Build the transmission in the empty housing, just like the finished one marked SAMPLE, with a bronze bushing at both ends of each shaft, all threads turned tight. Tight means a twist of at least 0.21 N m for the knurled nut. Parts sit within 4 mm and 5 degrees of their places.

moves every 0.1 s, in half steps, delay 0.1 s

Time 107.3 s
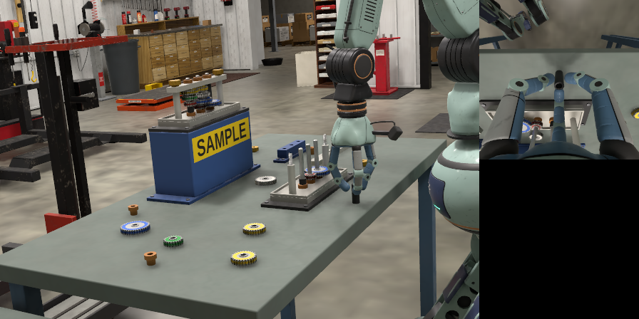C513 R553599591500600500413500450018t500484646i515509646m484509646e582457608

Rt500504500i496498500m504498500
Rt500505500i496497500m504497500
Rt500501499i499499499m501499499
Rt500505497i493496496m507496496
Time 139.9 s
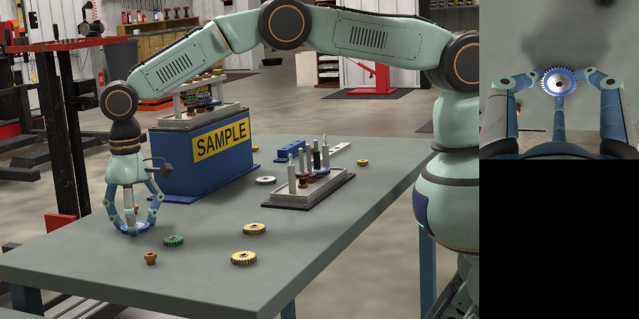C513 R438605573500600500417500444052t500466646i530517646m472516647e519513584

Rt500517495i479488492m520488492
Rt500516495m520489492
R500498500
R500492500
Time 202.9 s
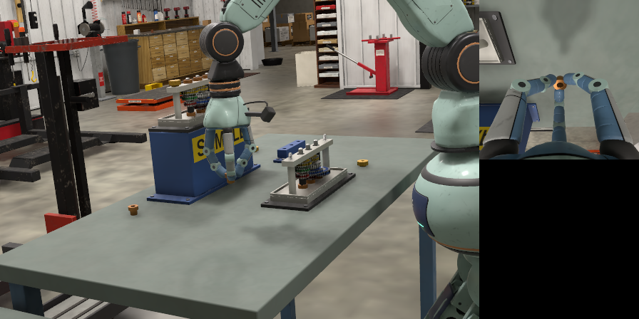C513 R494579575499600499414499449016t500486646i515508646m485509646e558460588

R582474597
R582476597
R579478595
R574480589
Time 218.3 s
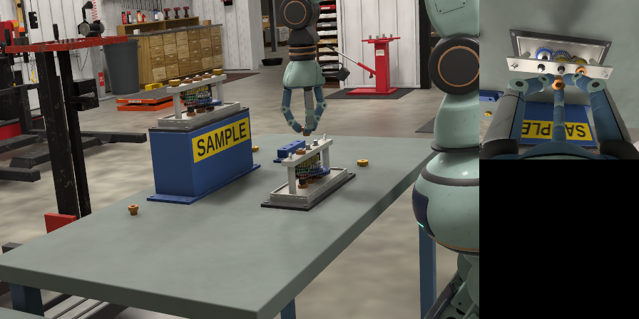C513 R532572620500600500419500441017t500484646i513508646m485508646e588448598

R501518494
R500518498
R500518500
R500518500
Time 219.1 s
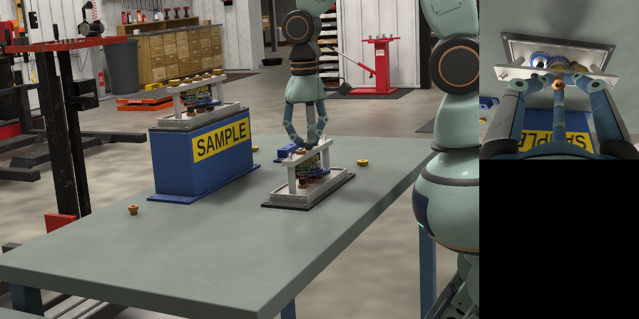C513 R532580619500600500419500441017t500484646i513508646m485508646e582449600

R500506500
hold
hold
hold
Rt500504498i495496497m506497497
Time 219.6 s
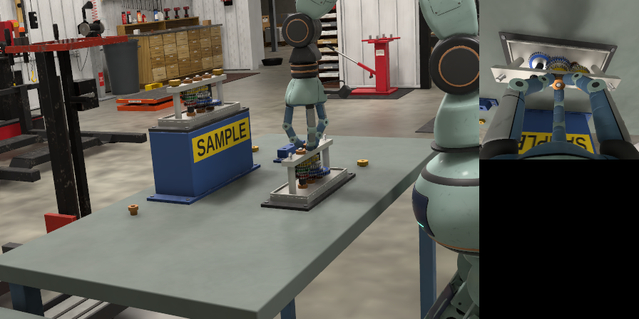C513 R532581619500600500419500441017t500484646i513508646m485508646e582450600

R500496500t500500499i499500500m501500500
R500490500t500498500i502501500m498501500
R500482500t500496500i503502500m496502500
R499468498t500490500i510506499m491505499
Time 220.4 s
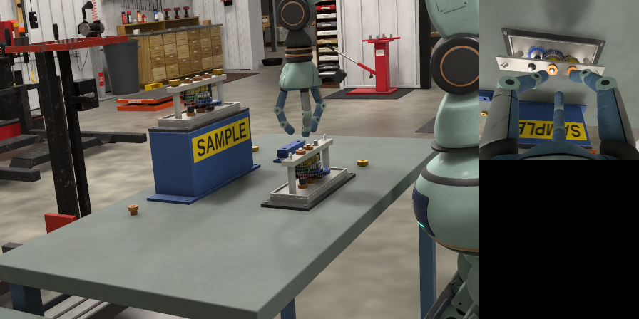C513 R526571615500600500419500441040t500472646i524514646m476514646e586448598

R407496445
R397504445
R389508449
R385514458
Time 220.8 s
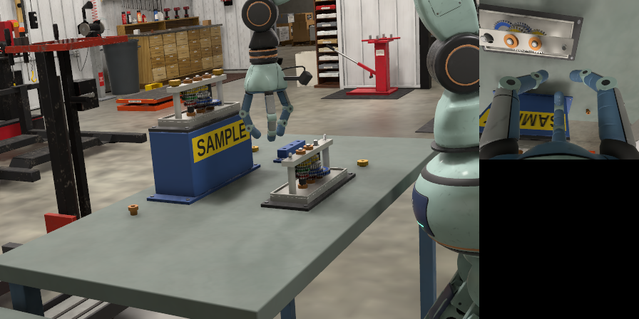C513 R504570604500600501419501441040t500472647i524514646m476514646e571453597

R381518463
R383522472
R381526480
R381530488
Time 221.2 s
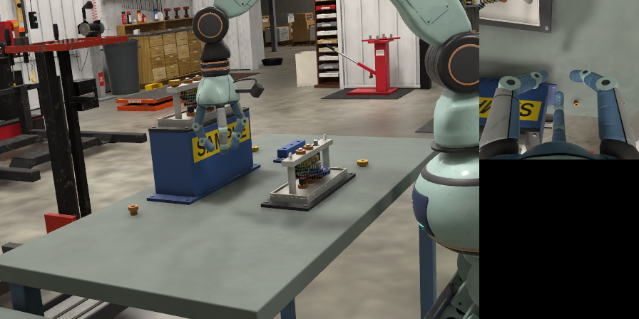C513 R479575597501600501419501441040t500472647i524514646m476514646e551465596

R382532494
R380534502
R384538510
R392540518
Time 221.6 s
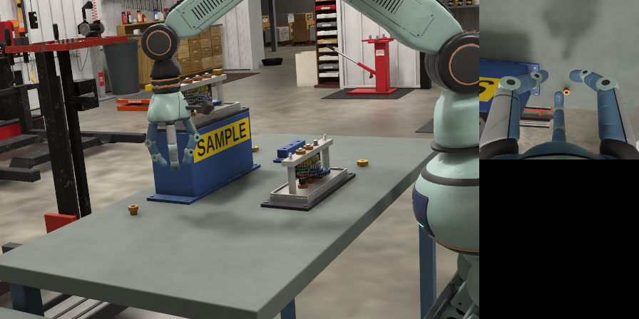C513 R453582597501600500419501441040t500472647i524514646m476514646e532485596

R402542520
R421540519
R442536516
R464528511
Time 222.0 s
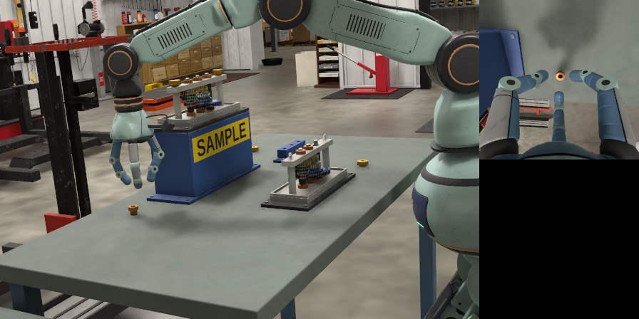C513 R436590601501600500419501441040t500472647i524514646m476514646e520508597

R482522508
R493510504
hold
hold
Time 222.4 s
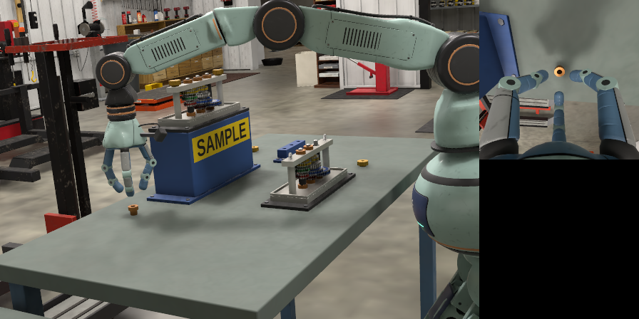C513 R433592602500600500419500441040t500472647i524514646m476514646e518513598

hold
hold
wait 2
R500522498t500506499i497498500m504498500
R500544498
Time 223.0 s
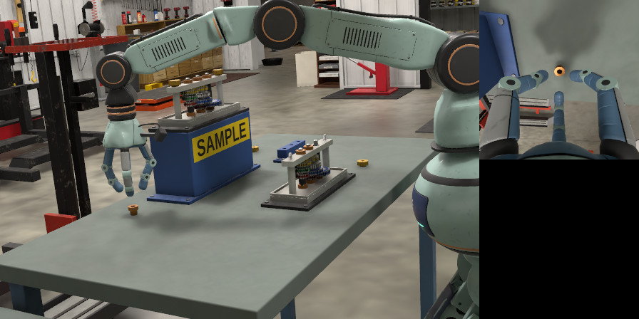C513 R433594601500600500419500441038t500473647i524514646m477513646e518514598

R500546498t500505500i497498501
R500534500t500504500i496498500m504498500
R502522500t500504500i496498500m504498500
R500514500t500505500i495497500
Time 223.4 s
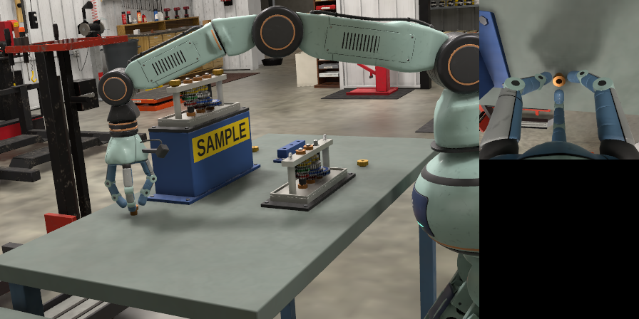C513 R433602601500600500419500441027t500480646i519511647m482511646e517517598

Rt500504500i496498500m504498500
Rt500504500i496498500m504498500
Rt500505500i495497500m504498500
Rt500501499i498499499m501499499
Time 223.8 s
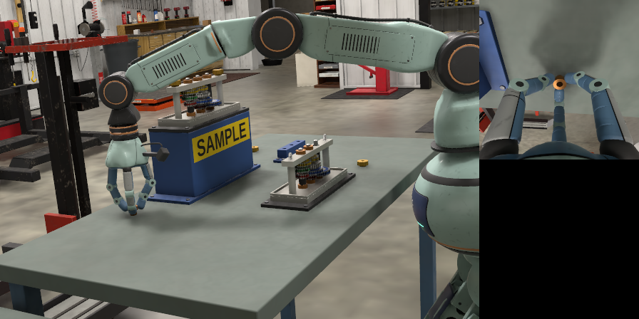C513 R433603601500600500419500441019t500484647i516509647m485509647e517518598

Rt500505497i493496496m507496496
Rt500510495i487492492m513492493
Rt500512494i484490491m516491491
R500498500i485491491
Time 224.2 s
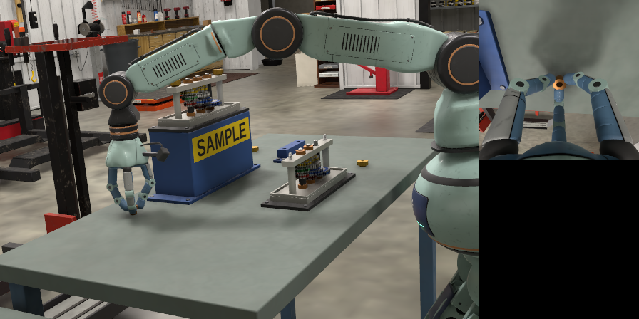C513 R433603601500600500419500441016t500485646i514508646m486508646e517518598

R502490500
R504482499
R518470492i486491492
R537462485
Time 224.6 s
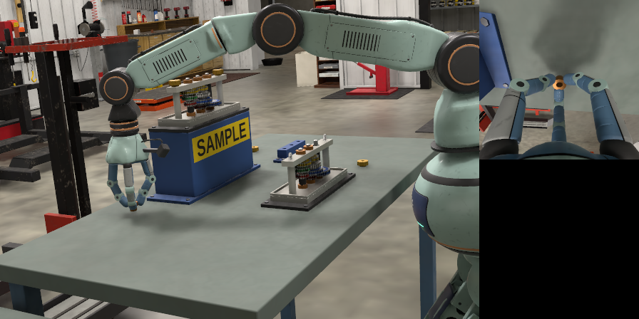C513 R435599601500600500419500441016t500485646i514508646m486508646e518513597

R563456479
R587458475
R603462475
R611464479499502498500
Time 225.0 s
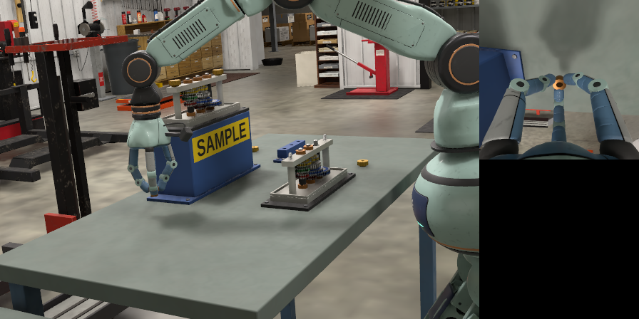C513 R452591595499600500419499441016t500485646i514508646m486508646e530488595

R617466487
R619468495
R618470506
R618470514
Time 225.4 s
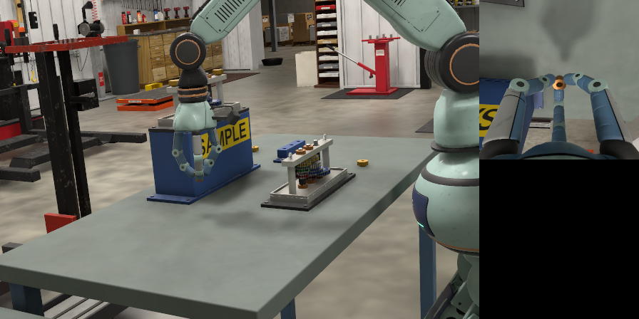C513 R478584594499600500419499442016t500485646i514508646m486508646e547468595

R615472525
R612472537
R609474549
R607476558
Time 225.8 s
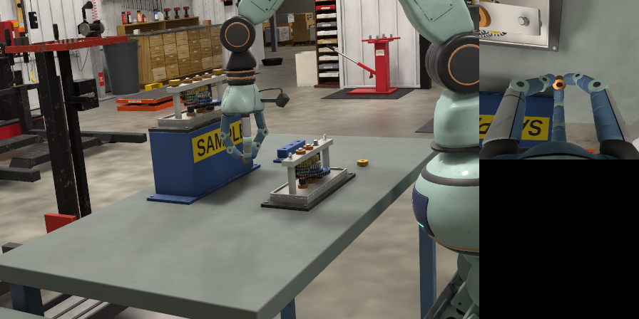C513 R503578601499600499419499442016t500485646i514508646m486508646e566456597

R599478567
R593478573
R585480578
R575482577
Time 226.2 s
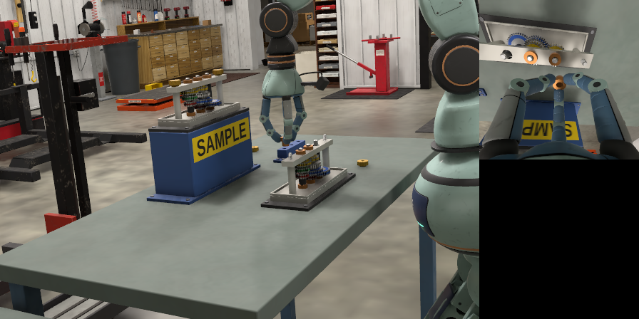C513 R524573616499600499419499441016t500485646i514508646m486508646e583449599

R559486567
R544490555
R527492538
R514496524502500499500
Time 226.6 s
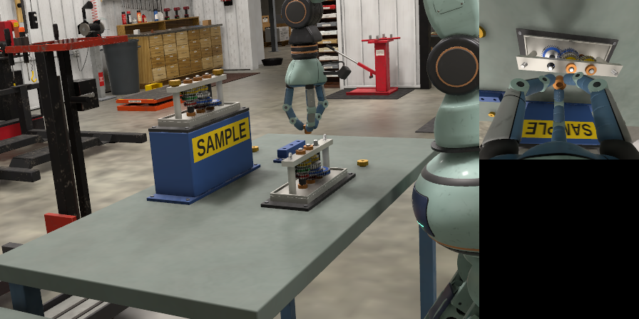C513 R535571627500600499419499442016t500485646i514508646m486508646e589448599

R505498512
hold
hold
hold
R500500502
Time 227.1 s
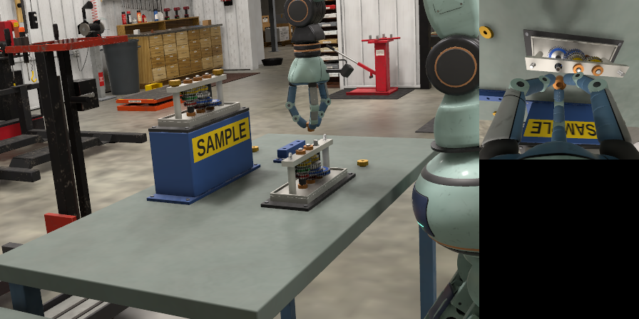C513 R535571629500600500419500441016t500485646i514508646m486508646e589448599

hold
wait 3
R507504498t500512494i487490492m516493491
R511510497
R511514499
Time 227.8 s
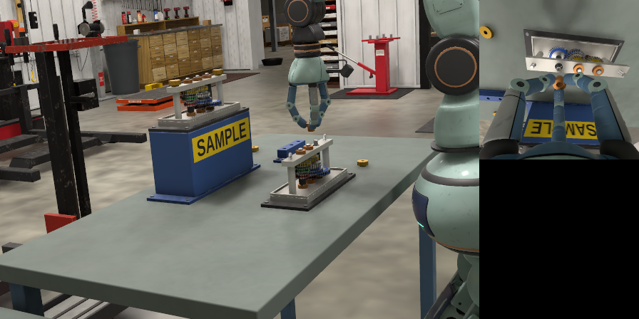C513 R536571629500600500419500441016t500485646i514508646m486508646e589448599

R506518500
R502520499i485492492m514492492
R502520500
R500518500
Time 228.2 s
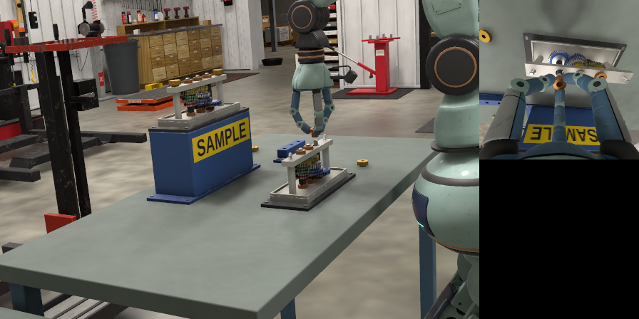C513 R537575629500600500419500441016t500485646i515508646m487509645e587448600

R500516498
R500516498
R500516498
R500514500
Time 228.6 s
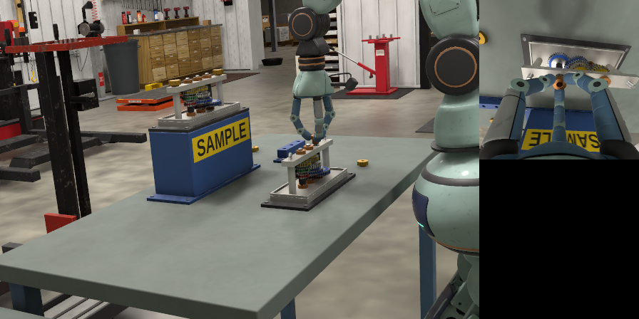C513 R538579628500600500419500441016t500485646i515508646m486509645e584449601

R500510500m513491492
hold
hold
hold
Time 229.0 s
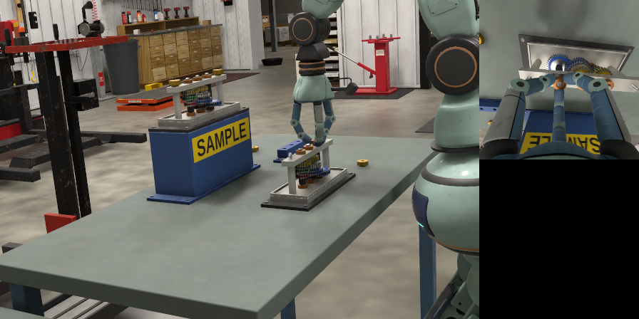C513 R538581628500600500419500441016t500485646i514508646m486508645e583450602

Rt500508496i490494495m510494495
R500498500t500502499i497498499m503498499
R500490500t500499500i501501500m499501500
R500480502t500497500i503502500m497502500
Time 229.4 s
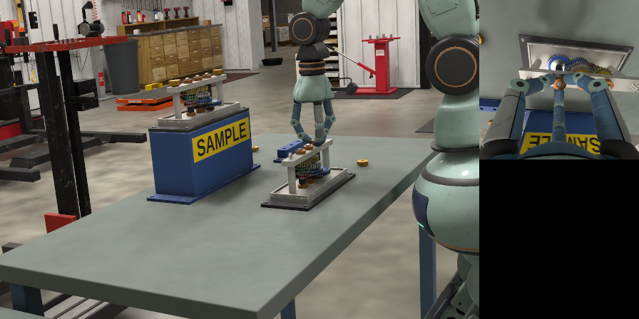C513 R538580628500600500419500441018t500484646i515509646m485508646e584449601

R500466506t500494500i505502500m496503500
R498454514500498500500t500485500i512507500m488507500
R498460539500492500500t500488500i510505500m490506500
R493474568500486500500
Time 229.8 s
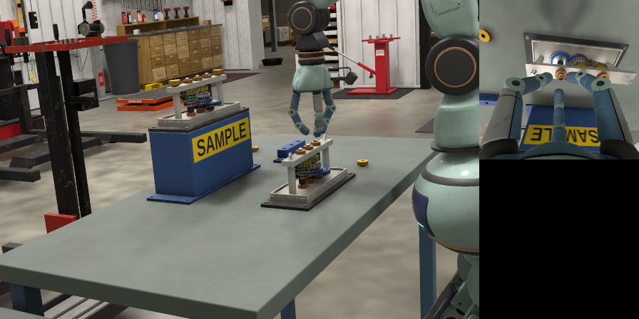C513 R537573631500600500420500440036t500473646i523513646m478513646e589448599

R488488596500478500500t500498500
R483498613500472498500m499500500
R481506623502466499500m500500501
R477510624502460500500
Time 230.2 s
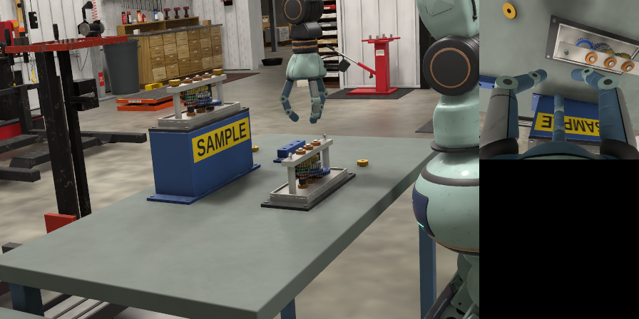C513 R535570652500600499432499427046t500469646i527515646m473515646e580451610

R471516623502458500500
R467520620502456500500
R464524617504456501500
R461526614504456501500
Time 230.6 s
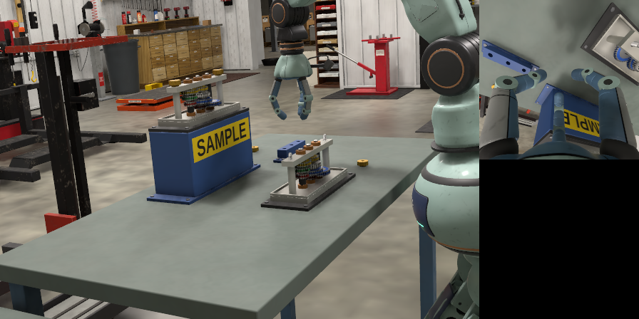C513 R528573679500600499458499409046t500469646i527515646m473515647e569461627

R457528613502456500500
R452532614502456500500
R447536612501458502500
R444540607501462502500
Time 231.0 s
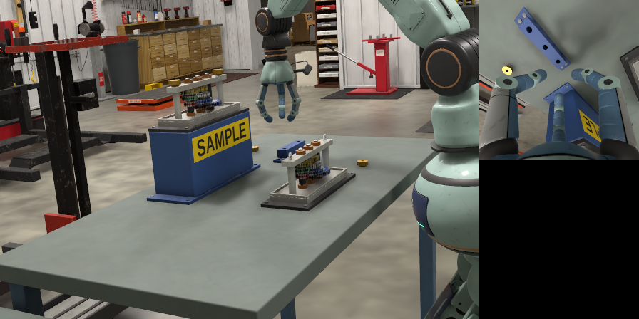C513 R519579704501600499490499401046t500469646i527515646m473515647e560477645

R444544599504468501500
R446546589504474501500
R453544572501480502500
R463540555501486502500
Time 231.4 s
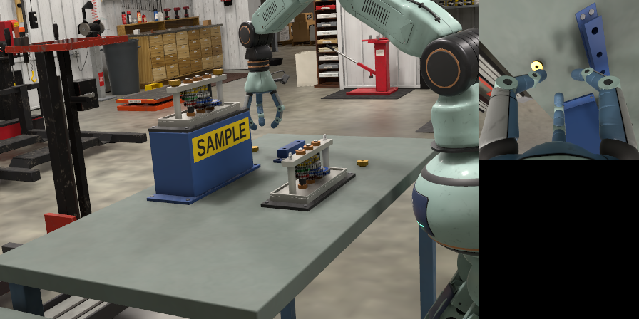C513 R508588724501600499512499401046t500469646i527515646m473515647e553500659

R477532533
R486524515
R493512504502498500500
R498504501502498500500
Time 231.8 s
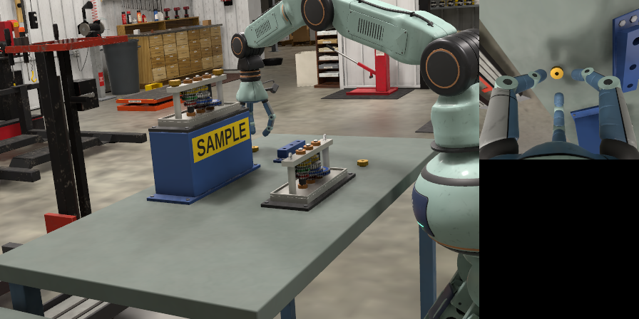C513 R503594731501600499517499401046t500469646i527515646m473515647e552510663

hold
hold
hold
hold
hold
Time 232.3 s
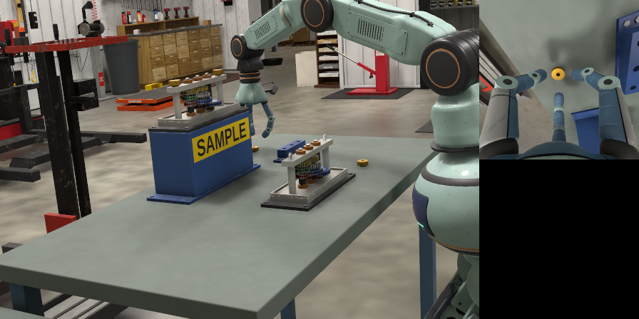C513 R503594731500600500517500402046t500469646i527515646m473515647e552509663

R496522499t500504500i496498500m505497499
R494542499m505497499
R494544499t500504500i496498500m505498500
R496532501t500504500i496498500m504498500
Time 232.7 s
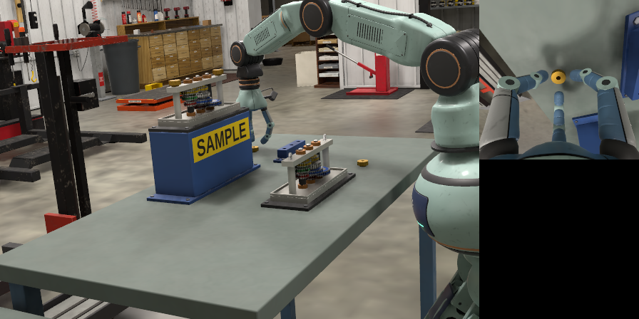C513 R502601731500600500517500402038t500473646i524513646m477513646e551513664

R500522500t500504500i496498500m503498500
R500514500t500504500i496498500m504498500
Rt500504500i496498500m504498500
Rt500504500i496498500m504498500
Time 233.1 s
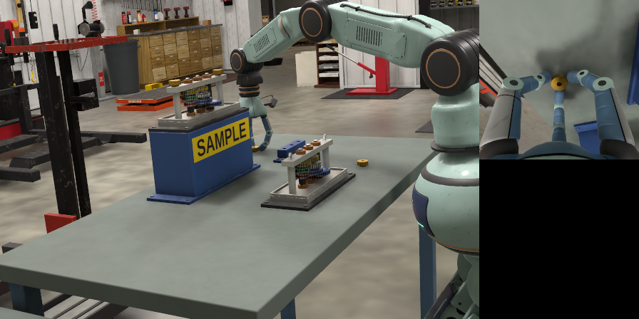C513 R502604731500600500517500402028t500478646i519511646m482511646e550515664

Rt500504500i496498500m504498500
Rt500504500i500501500m501499500
Rt500503499i495497498m505497498
Rt500508496i487493493m512493493
Rt500512494i482489490m518490490
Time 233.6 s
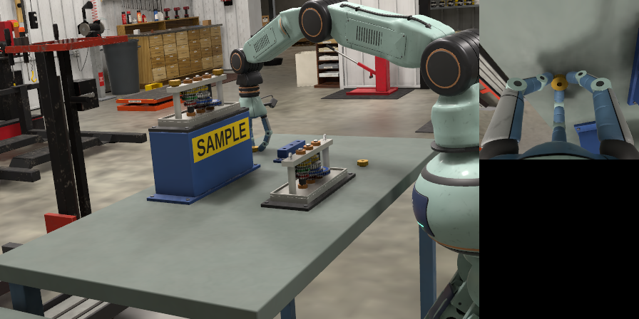C513 R502604731500600500517500402024t500481647i518510647m483510647e550515664

R500498500t500510495i486492492m514492492
R500490498i487492493m513493493
R503482497
R511470482500498500500
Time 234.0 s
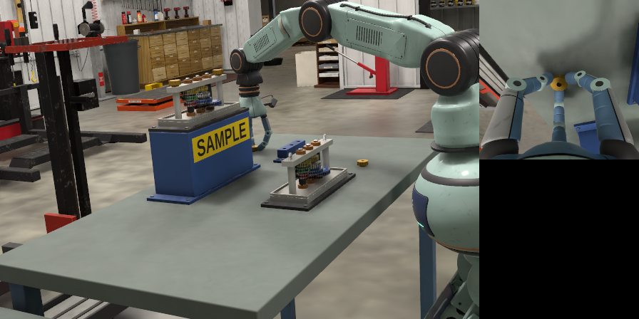C513 R502603730500600500517500402022t500481646i517509646m484509646e551513663

R519460466500496500500
R530458440500492500500t500511495i485492492m515492492
R539462419500486500500t500513494i483491491m517491491
R544464402500482500500t500514493i481489490m519490489
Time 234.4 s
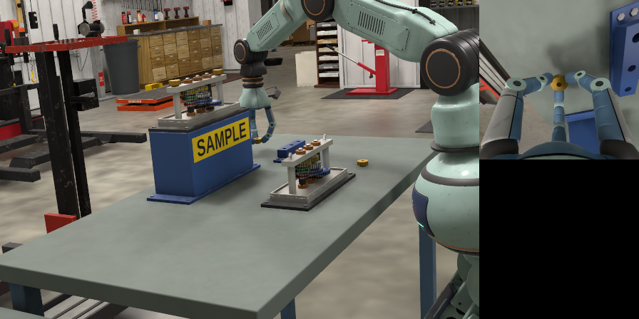C513 R507596721500600500522500402022t500481646i517509646m484509646e554493655

R546466394498480500500
R543470389498482500500t500514493
R539472388499484498500i481489489
R536474385499486498500
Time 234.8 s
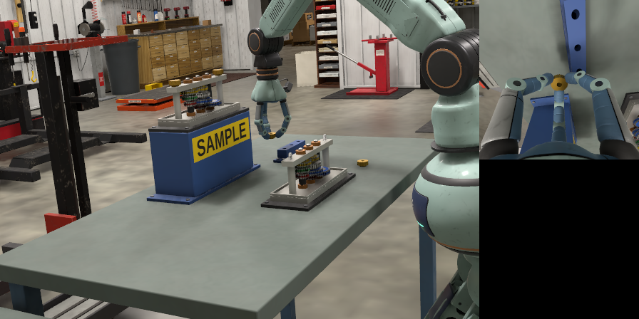C513 R517589697499600501535501406021t500481646i517509646m484509646e560473639

R532476384499488498500
R528476383498486500500
R524476382498482500500
R521478379499478498500
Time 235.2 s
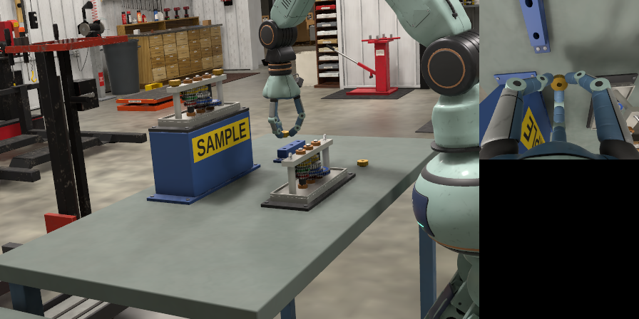C513 R524584672499600501545501411021t500481646i517509646m484509646e567460623

R514478380499476498500
R508478380498472500500
R506480380496468499500
R502482379496462499500
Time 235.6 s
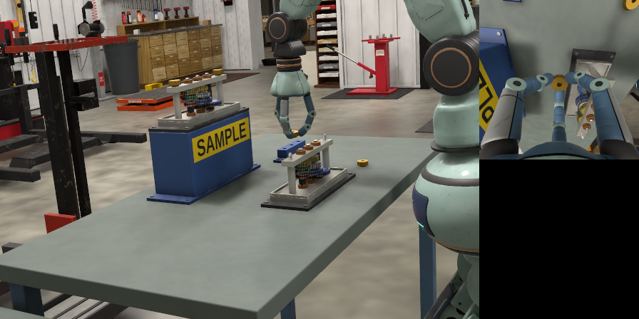C513 R527579646500600501562501421021t500481646i517509646m484509646e575453608

R497482382498460500500
R494482385498458500500
R491484390498458500500
R487484396498464500500
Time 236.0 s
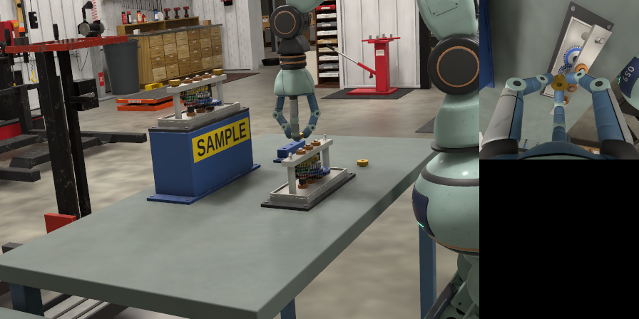C513 R527575621500600501582501443021t500481646i517509646m484509646e583449599

R485486403496472499500
R484488417496480499500
R484490432498488500500
R489494454
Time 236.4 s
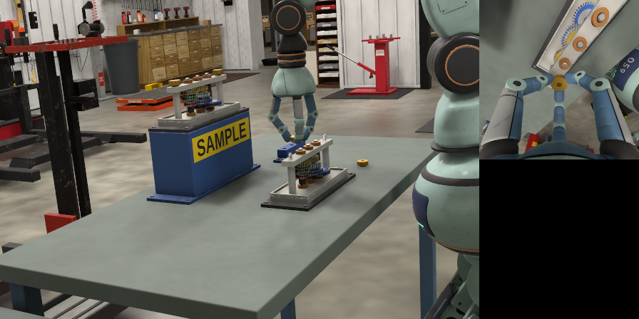C513 R524573601500600501592500460021t500481646i517509646m484509646e585449596

R493496471498498500500
hold
hold
R498500500
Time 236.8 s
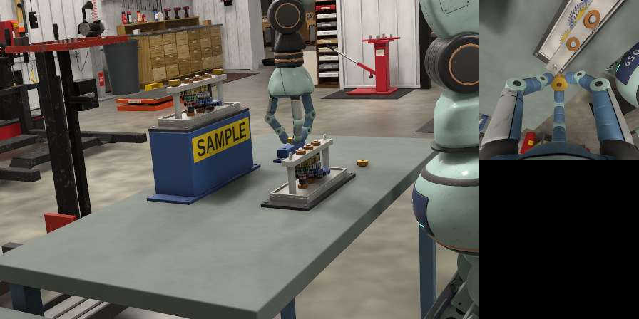C513 R523572596500600500592500461021t500481646i517509646m484509646e584449596

hold
hold
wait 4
R497502505
R493506511
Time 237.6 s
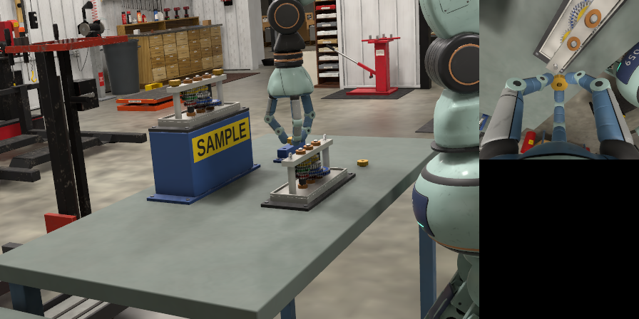C513 R522572597500600500592500461021t500481646i517509646m484509646e584449596

R490510514
R488514514
R492516508
R497516503
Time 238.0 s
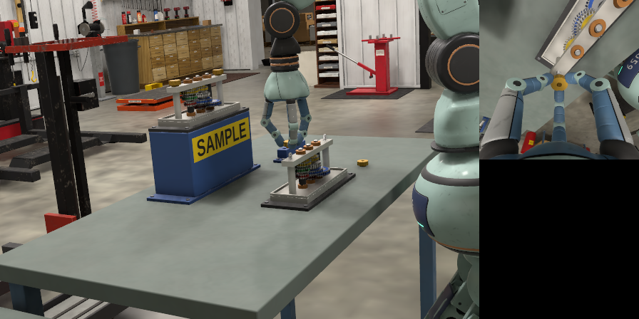C513 R520575599501600500592499461021t500481646i517509646m484509646e580450596

R500516500
R502516500
R500514500
R500512500
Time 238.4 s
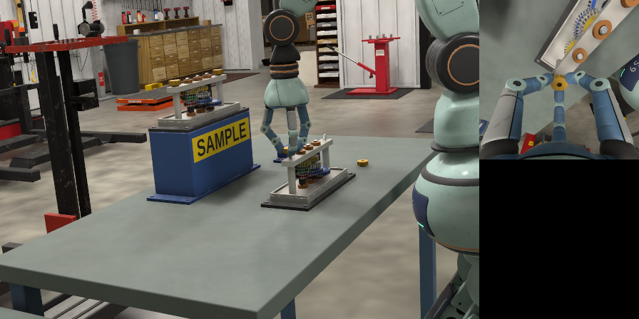C513 R520579599501600500592500461021t500481646i517509646m484509646e577451596

hold
R500502500
hold
hold
R500500500500518502500t500513494i482490490m518490490
